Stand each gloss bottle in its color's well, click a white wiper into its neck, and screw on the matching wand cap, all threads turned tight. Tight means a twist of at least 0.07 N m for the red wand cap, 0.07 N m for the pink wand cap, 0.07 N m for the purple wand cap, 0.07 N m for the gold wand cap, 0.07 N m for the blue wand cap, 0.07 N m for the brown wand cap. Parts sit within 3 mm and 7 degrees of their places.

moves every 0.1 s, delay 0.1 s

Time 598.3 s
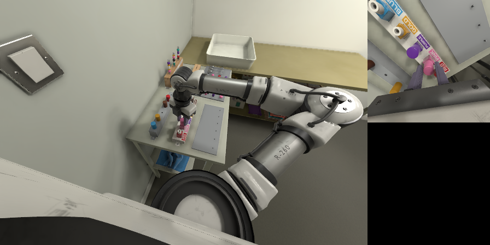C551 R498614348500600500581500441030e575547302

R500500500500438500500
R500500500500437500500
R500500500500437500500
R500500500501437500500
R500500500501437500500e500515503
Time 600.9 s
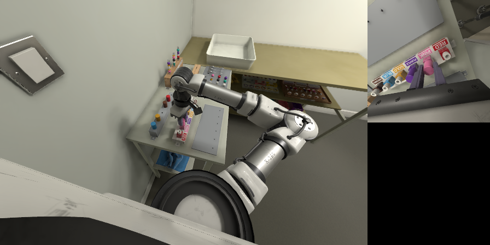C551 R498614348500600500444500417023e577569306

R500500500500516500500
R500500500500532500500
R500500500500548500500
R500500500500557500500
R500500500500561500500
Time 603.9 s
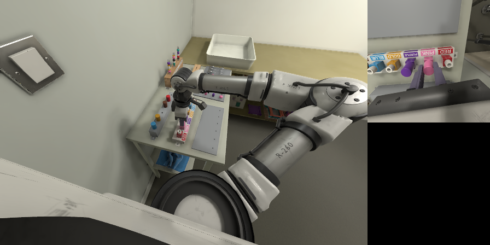C551 R499615348500600500479500402023e574540301

hold
hold
hold
hold
hold
R500500500500485500500
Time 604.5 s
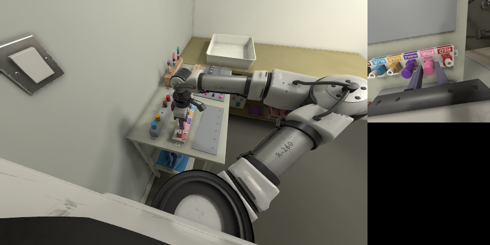C551 R499615348501600500476500403030e573539301

R500500500500468500500e505514502
R500500500500453500500
R500500500500445500500
R500500500500441500500
R500500500500440500500
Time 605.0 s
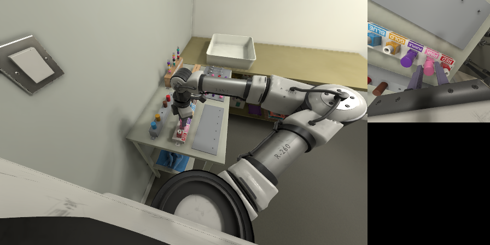C551 R499615348501600500545500410030e575545302

R500500500500440500500
R500500500500440500500
R500500500500439500500
R500500500500439500500e502517503
R500500500500440500500
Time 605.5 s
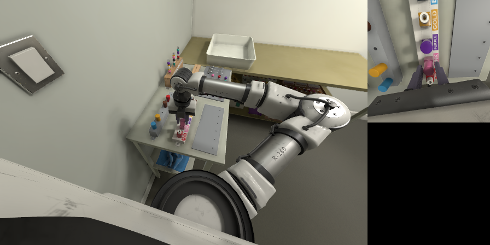C551 R498615348500600500600500497030e576552303

R500500500500440500500
R500500500500440500500
R500501500500440500500
R500501500500440500500
R500500500500440500500
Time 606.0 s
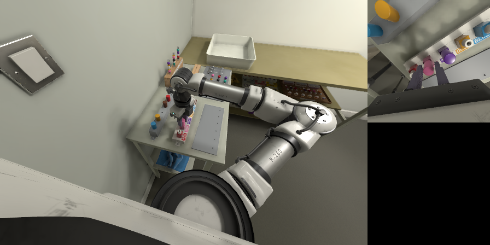C551 R498615348500600500551500586030e577559304

R500500500500440500500
R500500500500441500500
R500500500500448500500
R500500500500458500488
R500500500500475500500
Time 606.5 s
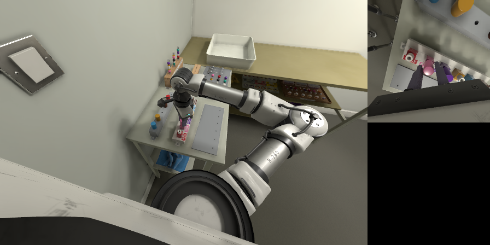C551 R498615348501600500456500590030e577564305

hold
hold
hold
hold
R500500500500502500500
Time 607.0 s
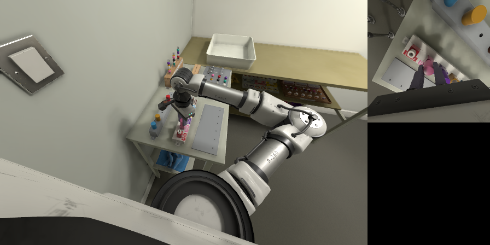C551 R498615348501600500443500582023e577565305

R500500500500515500494e500500500
R500500500500531500500
R500500500500546500500
R500500500500555500500
R500500500500559500500e500493499
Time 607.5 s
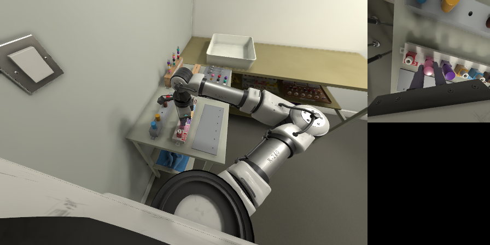C551 R498615348501600500489500599023e577563305

R500500500500560500500
R500501500500561500500
R500500500500561500500
R500500500500560500500
R500500500500560500500e499489498
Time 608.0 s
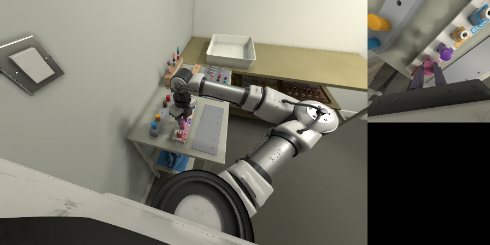C551 R498615348500600500582500557023e577558304

R500500500500560499500
R500500501500560499500
R500500501500560500500
R500500500500560500500e499488497
R501500500500561500500
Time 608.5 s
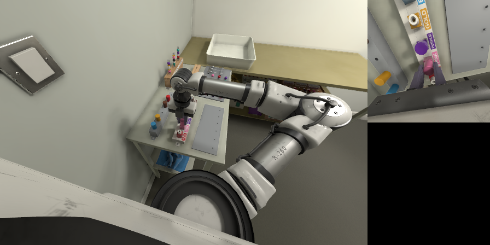C551 R498615348500600499590500456023e576551303

R500500500500561499500
R501500500500561499500e496485498
R500500500500560499504
R500501501500554500500
R500501500500544500500
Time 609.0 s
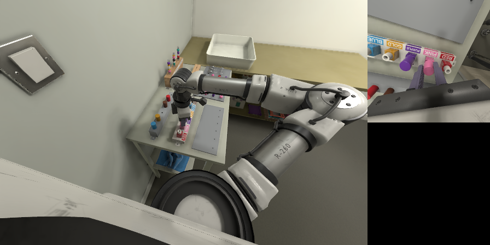C551 R499615348501600500508500400024e574544302

R500501500500527500500
hold
hold
R500500500500501501504
hold
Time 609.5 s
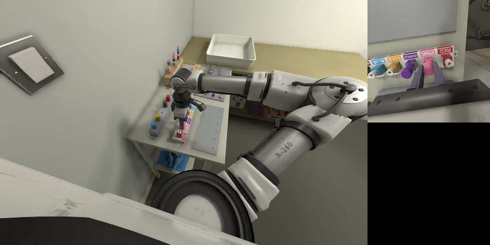C551 R499615348501600500477500403023e573540301

hold
R500500500500501500510
R500500500500501500509
hold
hold
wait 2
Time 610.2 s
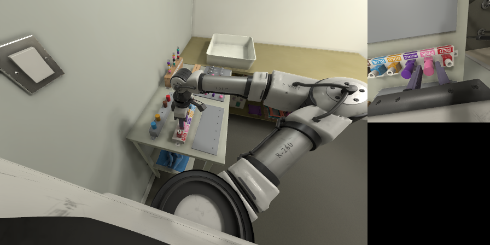C551 R499615348500600500477500403032e574540301

hold
hold
R499498500500493500500
R499494500500484500500
R499488501500471500500
R499484501500460500500e503508501
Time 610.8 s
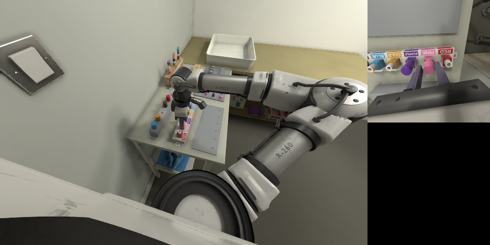C551 R498614348500600500491500400032e574540301

R494481502500453500500e500509506
R488480503500450500500e495508512
R479485506500449500500e488509521
R473492508500449500500e482511528
R469497509500449500500e479512530
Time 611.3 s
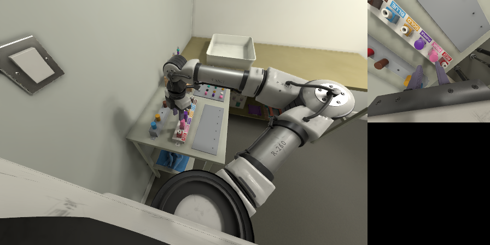C551 R492605350500600500569500428032e572545305

R468499508500449500500e478512529
R469500508500449500500
R469499509501449500500
R472499508501449500500
R474500507500449500500
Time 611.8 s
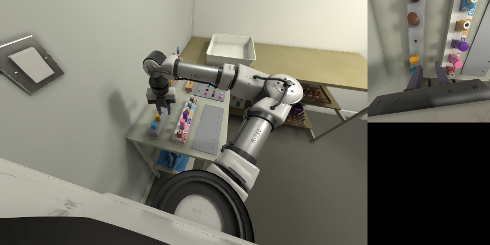C551 R476604355501600500599499511032e561550320

R479503506500451500500
R483506505500455501500
R489509503500465501500
R495510501500477500500
R498509500500489500500
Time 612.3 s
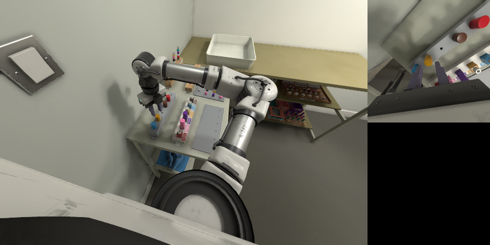C551 R467607357501600500565500576032e552556328

R500506500
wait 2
R500500500
hold
R500501500
R500505500
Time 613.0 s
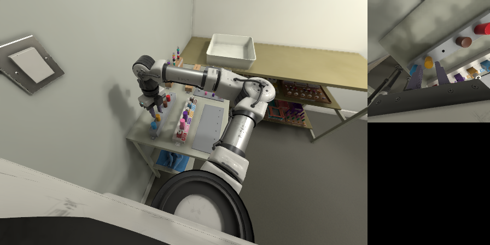C551 R467609358501600500560500580032e552558329

R500510500
R500515501
R500516501
R500512500e500508501
R500506500e502507500
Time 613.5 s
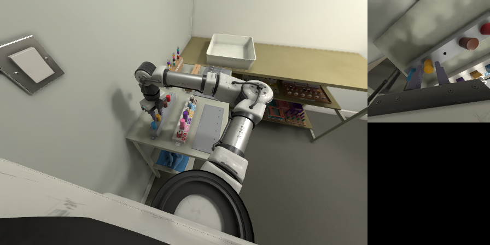C551 R467615358501600500560500580032e552560329

hold
hold
R500500500
R500500500500500500487
hold
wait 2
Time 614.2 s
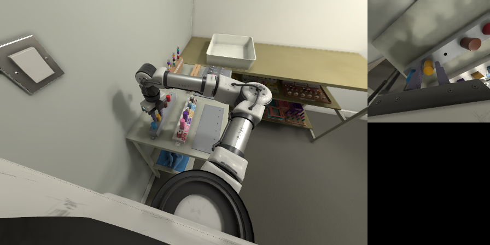C551 R467616358500600500560500580026e553562329

hold
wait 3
R500496500500492500500
R500490500501483500500
R500481500501469500500
R501474500500456500500
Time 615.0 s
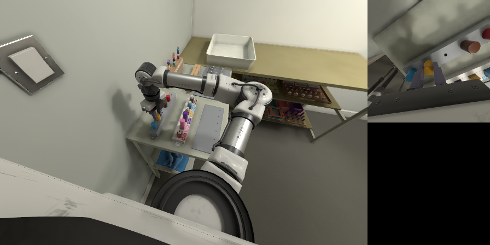C551 R467614358500600500551499586023e553561329

R502467501500448500500
R505464502500446499500e501479496
R514468506500445499500e507476491
R524476510500445500500e514478485
R532487513500445500500e520495484
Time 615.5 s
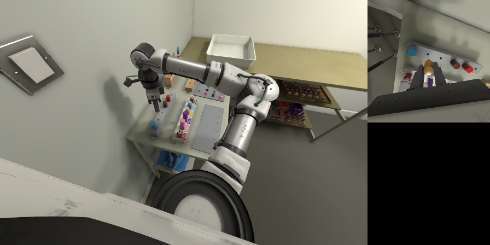C551 R470599359501600501466499594023e553554327

R536495515500444500500e521505485
R538499516500444500500e521502483
R539499516500444500500e520498482
R538499515500444499500e517492482
R537500515500445499500e515499485
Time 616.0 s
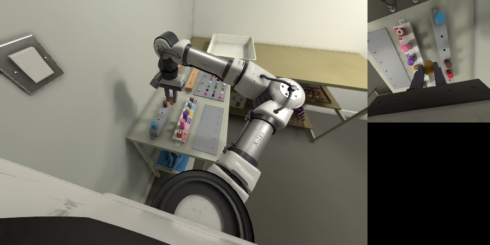C551 R488595366500600500403500524023e564552318

R533500514500447500500
R528502512500450500500
R520507508500462500500
R513511505501475500500
R506511502501488500500
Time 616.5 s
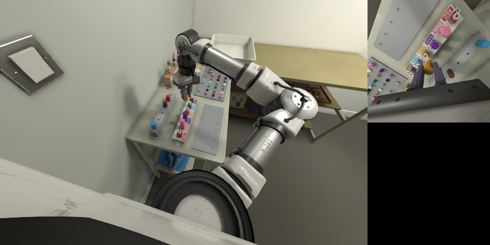C551 R504596372500600500419500441023e570556313

R502509501
R500505500500499499500
hold
hold
hold
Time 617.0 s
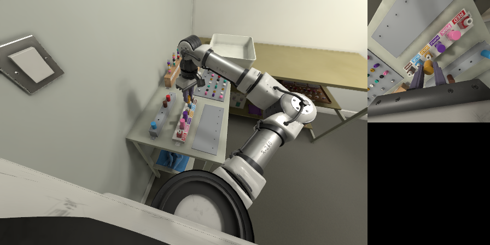C551 R506599372501600500427501432023e571558312

R500503500
R500507500
R500512500
R500515500
R500518500
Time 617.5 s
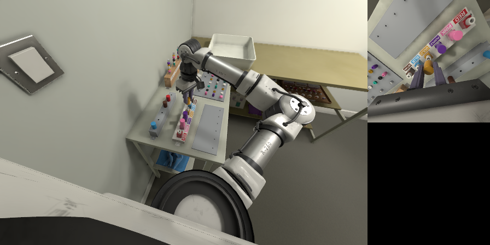C551 R506603372501600500427501432023e571560312

R500519500
R501518500
R501516500
R500514500
R499511500
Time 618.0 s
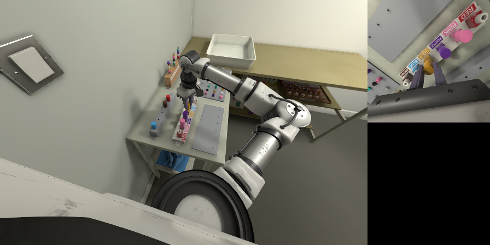C551 R506612372501600500427501432023e572564312

hold
R500504500
hold
hold
R500504500499517501500
R500504500499534501500
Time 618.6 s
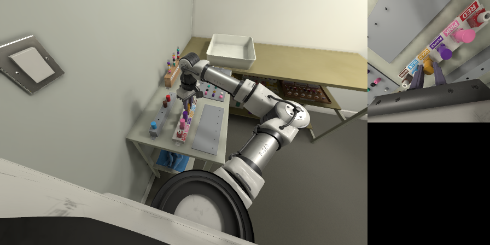C551 R506613372501600501425501433023e572565312

R500504500500549500500
R500504500500557500500
R500504500499562500500
R500504500500564501500e501500499
R500504500500564500500
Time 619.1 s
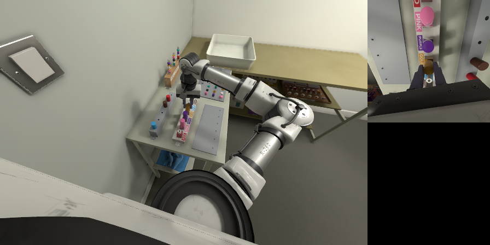C551 R506613372501600500402501520023e572563312

R500504501500563500500
R500504501500563500500
R500503501500564500500
R501503500500564500500
R501503500500564500500
